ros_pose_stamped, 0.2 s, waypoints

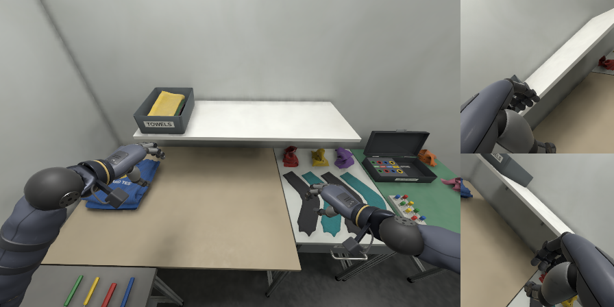R 439 -266 352, 38 17 -91, 83 38 42, 26, tips 15 26 125, 21 67 125, 4 67 125, -13 68 121, -28 70 109. L 478 221 473, 41 -16 -90, -84 33 -44, 70, tips 15 -4 125, 21 -89 125, 4 -89 125, -13 -90 122, -28 -91 108. Base. Head 0 43. Camera 133 0 855, 73 0 -68, 0 -100 0
right_pose: {position: {x: 0.4388, y: -0.2659, z: 0.3516}, orientation: {x: 0.527, y: 0.822, z: 0.180, w: 0.116}}
right_gripper: {position: 0.0262}
right_thumb: {thumb_x: 0.0151, thumb_y: 0.0260, thumb_z: 0.1245}
right_index: {index_x: 0.0212, index_y: 0.0671, index_z: 0.1252}
right_middle: {middle_x: 0.0040, middle_y: 0.0673, middle_z: 0.1252}
right_ring: {ring_x: -0.0127, ring_y: 0.0679, ring_z: 0.1214}
right_little: {little_x: -0.0276, little_y: 0.0698, little_z: 0.1091}
left_pose: {position: {x: 0.4783, y: 0.2212, z: 0.4731}, orientation: {x: -0.550, y: 0.804, z: -0.186, w: 0.126}}
left_gripper: {position: 0.0700}
left_thumb: {thumb_x: 0.0150, thumb_y: -0.0043, thumb_z: 0.1247}
left_index: {index_x: 0.0210, index_y: -0.0893, index_z: 0.1252}
left_middle: {middle_x: 0.0040, middle_y: -0.0893, middle_z: 0.1251}
left_ring: {ring_x: -0.0126, ring_y: -0.0901, ring_z: 0.1220}
left_little: {little_x: -0.0279, little_y: -0.0914, little_z: 0.1085}
base: {forward: 0.0000, left: 0.0000, turn_left: 0.000}
head: {pan: -0.001, tilt: 0.749}

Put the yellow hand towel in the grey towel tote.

finished: true
